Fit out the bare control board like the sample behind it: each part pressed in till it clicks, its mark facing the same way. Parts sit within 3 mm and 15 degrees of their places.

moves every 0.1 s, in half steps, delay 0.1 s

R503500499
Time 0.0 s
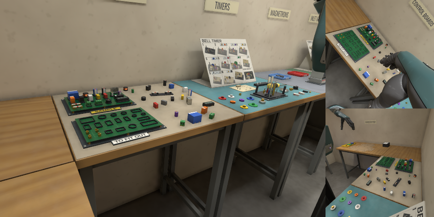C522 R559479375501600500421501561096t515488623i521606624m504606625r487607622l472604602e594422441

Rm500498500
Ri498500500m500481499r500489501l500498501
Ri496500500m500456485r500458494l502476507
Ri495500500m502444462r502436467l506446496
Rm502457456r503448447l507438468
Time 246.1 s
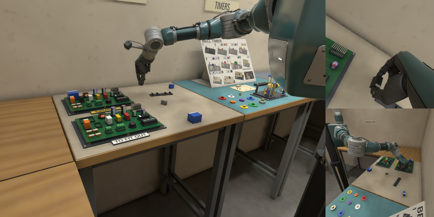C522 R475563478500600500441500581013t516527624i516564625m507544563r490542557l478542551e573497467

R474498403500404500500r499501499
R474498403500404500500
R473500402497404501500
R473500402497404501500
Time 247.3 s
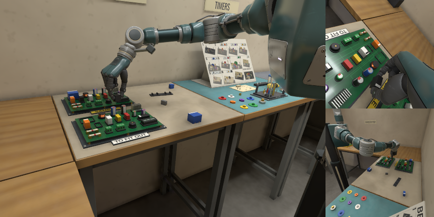C522 R460562420500600499452499412013t516527624i516564625m507545563r490542556l478542551e545504460

R473498402500404500500e378514431
R477506407500404500500e383514420
R478518415500406500500e388512409
R485530434500420500500
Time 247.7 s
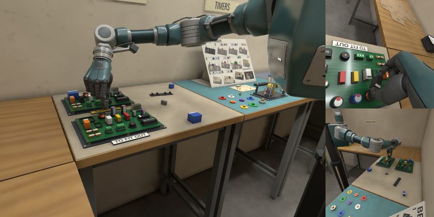C522 R454563401501600499517499402013t516527624i516564625m507545563r490543556l478542551e521507444

R490536457502442501500
R498530482502468501500
R502516494
R501504498500498500500
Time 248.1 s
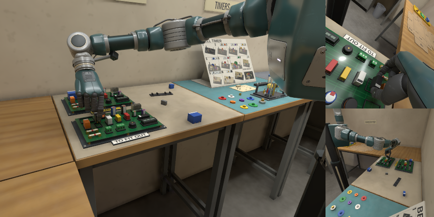C522 R452569394501600499551499414013t516527624i516564625m507545563r490543556l478542551e513509435

hold
hold
R501502498499496502500
R502508501498494503500
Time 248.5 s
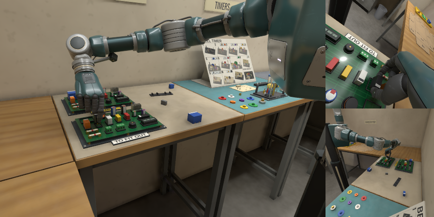C522 R452570394501600499551499414013t516527624i516564625m507545563r490543556l478542551e513509435

R502512501
R501510498
R502508497
R502508497
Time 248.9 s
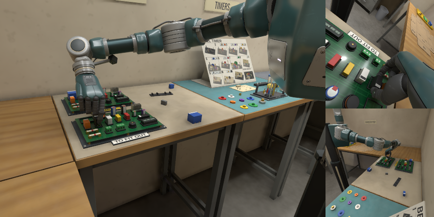C522 R452572394499600498553499415013t516527624i516564625m507545563r490543556l478542551e513510434

hold
hold
hold
R501504498t502519495i502483495
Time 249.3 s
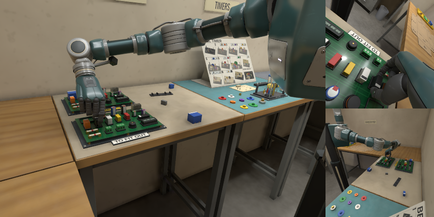C522 R452573394499600498553499415013t516527624i516564625m507545563r490543556l478542551e513511434

R501508498t503532487i505470487m500500501r500500501l501499501
R502516501t505543479i508460478
R502524501
R503526502i509459477r500501499l500500499
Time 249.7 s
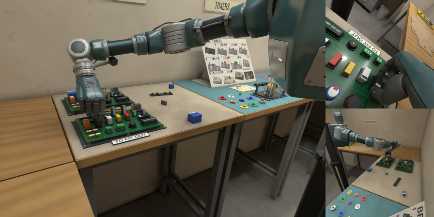C522 R452573395499600498553499415011t516529624i515565625m507545563r490542557l479541552e513511434

R503530502m500500499
Rt504540480i509458477
hold
hold
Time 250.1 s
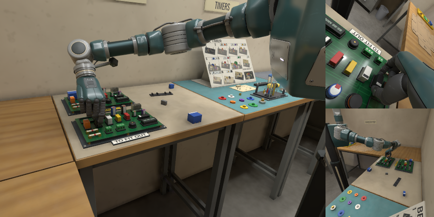C522 R452574395499600497553498415010t516531623i515566625m507545563r490543556l478542551e513512433

R502516497t502521493i504476492
R502508497500500500500t501500500i500499500
R502502497t500499500i500501500
R504494498t500499500i500502500
R521472502t500499500i500501500e516482526
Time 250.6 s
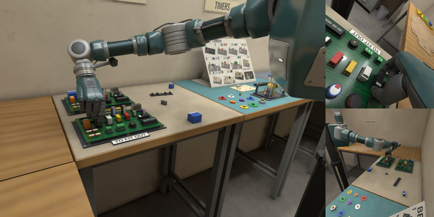C522 R452574395499600497553498415013t516528623i515568625m507545563r490543556l478542551e513512434

R545446509t500498500i500502500
R588422524t499490500i500508500m500499504r500498504l500499503
R623414533t499488500i500509500m500499506r500499503
R643436539t499491500i500506500m500501507r500498507l501498506e620472594
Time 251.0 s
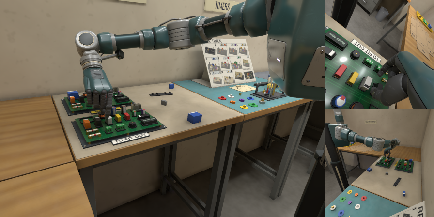C522 R463562398499600498553499415021t516522624i515573625m507544564r490542558l478541552e527506449

R646472539501500498500m500500506e620476577
R646496539m499500505r500500504l500500503
R644502537502500497500t500500501m499499504r500500502l500500502
R644508540t500500501r500500502l500500502
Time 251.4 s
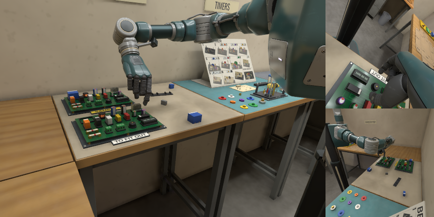C522 R492557407498600498553499415030t515516624i515577625m506544572r490541563l478540557e552501463

R644518540i500501500
R644548540499500497500r500500502
R638572539r500499501l501500501
R606570529
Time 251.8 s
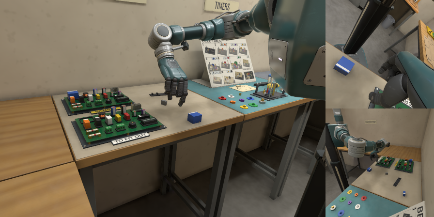C522 R521563416499600499553499415030t515516625i515578625m506544574r490541565l478539559e580497467

R570548518501500498500
R532524507
hold
hold
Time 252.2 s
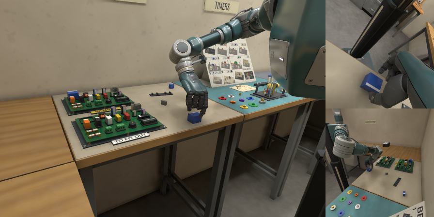C522 R534572419500600499553499415030t515516625i515578625m506544574r490540566l479539560e587494467

hold
hold
hold
R501500498
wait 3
R502512497t500505500i500495500
R504524498
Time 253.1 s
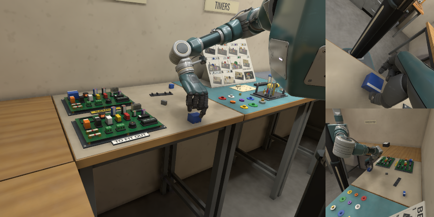C522 R534572420500600499553499415030t515516625i515578625m506544574r490540566l479539560e587495467

R504520498t500505500
R501508498t500504500i500496500
Rt500504500i500496500
Rt500504500i500496500
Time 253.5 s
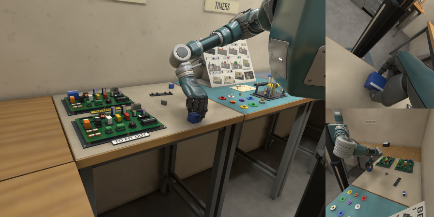C522 R534576420500600499553499415021t515522625i515573625m506544574r490540566l479539560e586496467

Rt500500499i500496500
Rt500499500i500496500
Rt500503500i500499500
Rt501509499i501494499m500500499r500500499l500500499
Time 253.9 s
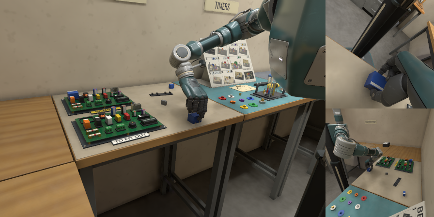C522 R534576419500600499553499415019t515522625i515570625m506544574r490540566l479539560e586496467

Rt501515497i501489497m501500497r500500497l500500497
Rt501514496i502486496
Rt501514496i502485496m500500497r500500497
Rm500500497r500500497l501501498
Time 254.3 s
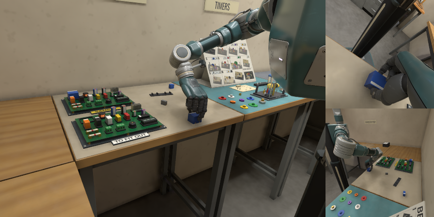C522 R534576420500600499553499415016t515525624i516569625m507544571r490540563l479539557e586496467

Rm500500497l501501498
R489486495m500500497r500500497l501501498
R469462489m500500497r500500497l500500498
R432442483e452506503
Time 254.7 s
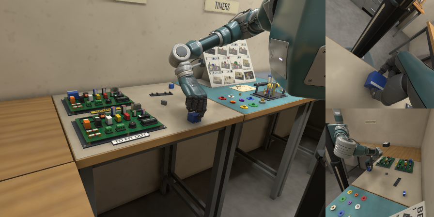C522 R531573419500600499553499415016t515525624i516569625m506544567r490540560l479540554e584496467

R390430476m500500497r500501497l500500498
R361440473
R351466471
R351490471m500501498r500501499l500501499e362528469
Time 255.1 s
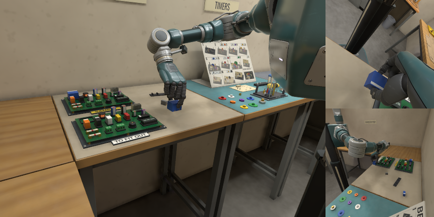C522 R506562414500600499553499415016t515525624i516569625m506544564r490541557l479540552e562501465

R352498472e362520457
R354498473
R354500473t501514497i501486497r499501499l500501499
R354500473
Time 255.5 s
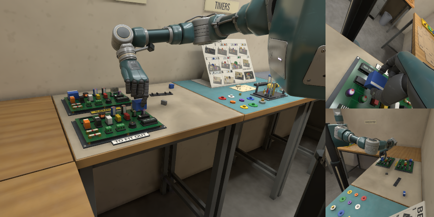C522 R476561409501600499553499415016t515525624i516569625m506545562r490541556l478542551e535505455

R357500473501498503500e373500406
R369504476e383492398
R393512480
R414520485502500501500
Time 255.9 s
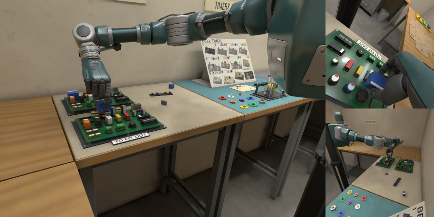C522 R449562404501600498554498416017t515525624i515569625m506545562r490542556l478542551e512505435

R437524489
R464532492
R488532499
R499520502
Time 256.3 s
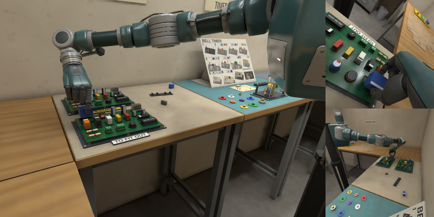C522 R440568402501600499554498416017t515525624i515569625m506545562r490542556l478542551e503506420

R503504499
hold
hold
hold
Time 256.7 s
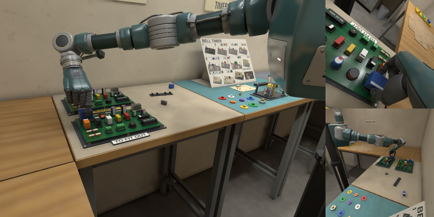C522 R440569402500600499554499416017t515525624i515569625m506545562r490542556l478542551e502506420

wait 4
R507502497
R507506497498498499500
R506508499
R504508498
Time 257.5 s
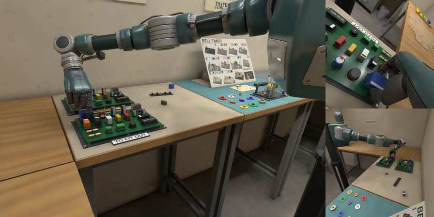C522 R440570402501600498555498416017t515525624i515569625m506545562r490542556l478542551e502507419

R504508498
R505506496t499514496r500501500
R503504495
hold
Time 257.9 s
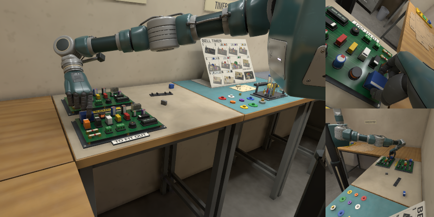C522 R440572403501600498554498416017t515525624i515569625m506545562r490542556l478542551e502508418

hold
R504504498t501519495i503482494m500500501
R504508498t502532488i505469487m500500502r500500501l501499501
R504516498t504543480i507459479m500500501
R506522499
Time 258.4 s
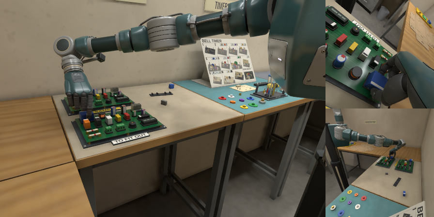C522 R440572402500600498554498416016t515526624i517568625m506545564r490543556l478542551e502508417

R507526500t504543480r500501499l500500499
R506528499t505543479m500500499
R506526499
hold
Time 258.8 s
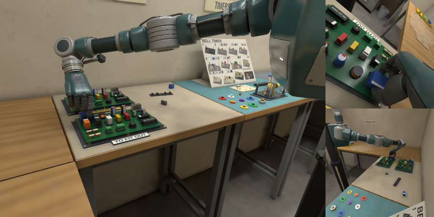C522 R440573403500600498554498416014t515528623i516569625m506545563r490543556l478541551e501508416

R507526497
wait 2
R505518496t503522493i503477493
R505508496t500499500i500499500
R504504498i500501500
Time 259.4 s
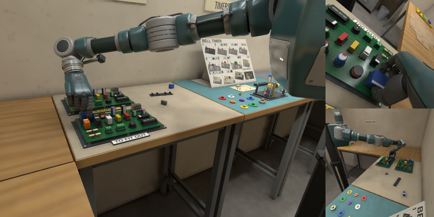C522 R440572403500600498554498416015t515528623i516570625m506545563r490543556l478541551e501508416

R504496498t500499500i500502500
R504476498t500499500i500502500
R508452496t500498500i500502500
R522426493499500502500t500488500i500509500m500499504r500498503l500499503e526470561
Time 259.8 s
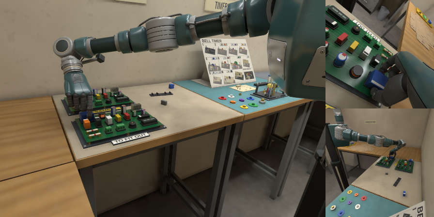C522 R440570403501600498555498416019t515525623i516573625m506545563r490543556l478541551e502507420

R540406491t500489501i499509501m500498507r500499503e537462581
R563402490i499505501m500498508r500498507l501498506
R582410486i499500500m500500506r500500504l501499504
R591422484500502500500i500497500m500501505r500499503l500500502
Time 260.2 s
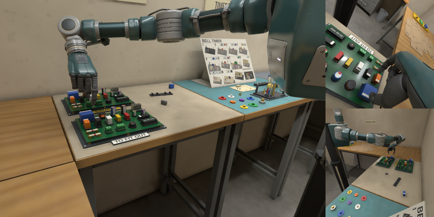C522 R449553402500600498555498416033t515514624i515581626m506542570r490541561l478540555e513500438

R575444486r500500502l500500502
R551468489i500499500l501499502
R526488491r500500502l501499503
Rr500500502
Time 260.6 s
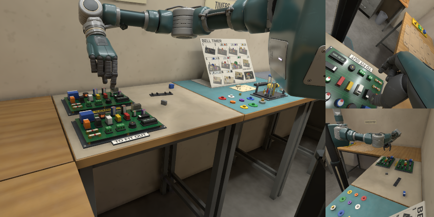C522 R462543400499600498554499416032t515514624i515579626m506544574r490541564l479539558e522499447

hold
Rr500499501
Rr500499501
hold
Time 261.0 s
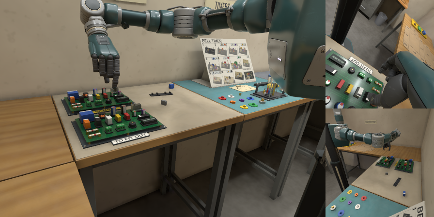C522 R462543400500600498554498416032t515514624i515579625m506544574r490541565l479539559e522499447

hold
hold
hold
hold
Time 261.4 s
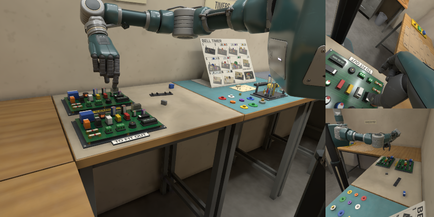C522 R462543400500600498554498416032t515514624i515579625m506544574r490540566l479539560e522499447

hold
hold
hold
hold
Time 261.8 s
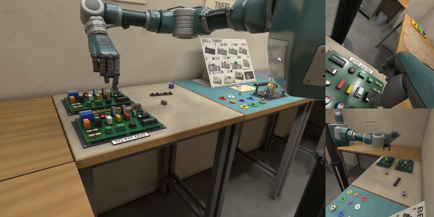C522 R462543400500600498554498416032t515514624i515579625m506544574r490540566l479539560e522499447

done
